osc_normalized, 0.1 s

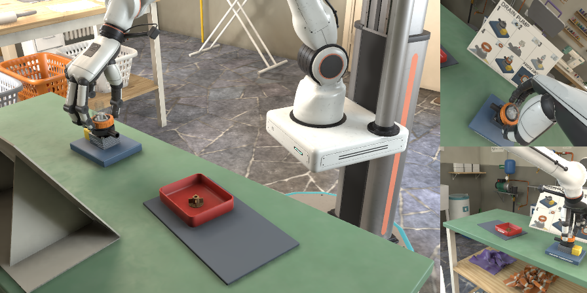R 700 -1 877, 0 -2 -100, 89 46 -1, 58, tips 21 27 177, 34 106 178, 9 106 178, -14 58 93, -31 55 85. Camera 798 1101 1355, -31 -82 -47, -93 36 -2

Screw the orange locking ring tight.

[-0.001, -0.001, -0.002, 0.005, 0.002, 0.214, 0.15, 0.000, 0.000, 0.000, 0.000, 0.000, 0.000, 0.000, 0.000, 0.000, 0.000, 0.000, 0.000, 0.000, 0.000, 0.000]
